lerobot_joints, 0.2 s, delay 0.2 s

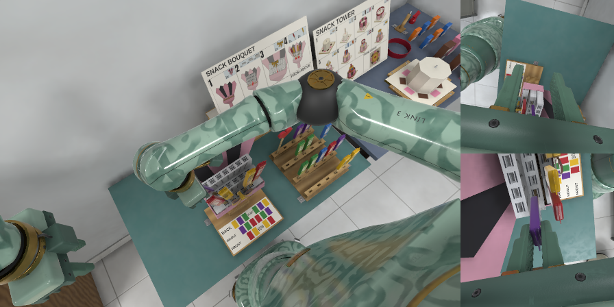R joints 83 -12 -97 68 118 -112 27, 402 91 321, 0 -17 -99, -100 0 0, 11. L joints 112 70 -101 121 137 -114 -3, 365 320 473, 0 -1 -100, 100 -1 0, 34. Torso joints 496. Base. Camera 190 105 905, 38 -21 -90, -58 -82 -5
{"right_j1.pos": 82.5, "right_j2.pos": -11.6, "right_j3.pos": -96.9, "right_j4.pos": 67.9, "right_j5.pos": 118.3, "right_j6.pos": -111.7, "right_j7.pos": 26.8, "right_grip.pos": 10, "left_j1.pos": 111.5, "left_j2.pos": 69.8, "left_j3.pos": -101.0, "left_j4.pos": 120.8, "left_j5.pos": 137.1, "left_j6.pos": -113.5, "left_j7.pos": -2.9, "left_grip.pos": 31, "t1.pos": 495.9, "forward.pos": 0.0, "left.pos": 0.0, "turn_left.pos": 0.0}

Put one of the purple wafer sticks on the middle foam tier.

{"right_j1.pos": 82.4, "right_j2.pos": -11.7, "right_j3.pos": -96.9, "right_j4.pos": 67.7, "right_j5.pos": 118.2, "right_j6.pos": -111.6, "right_j7.pos": 26.7, "right_grip.pos": 20, "left_j1.pos": 111.5, "left_j2.pos": 69.8, "left_j3.pos": -101.0, "left_j4.pos": 120.8, "left_j5.pos": 137.1, "left_j6.pos": -113.5, "left_j7.pos": -2.9, "left_grip.pos": 31, "t1.pos": 495.9, "forward.pos": 0.0, "left.pos": 0.1, "turn_left.pos": 0.0}
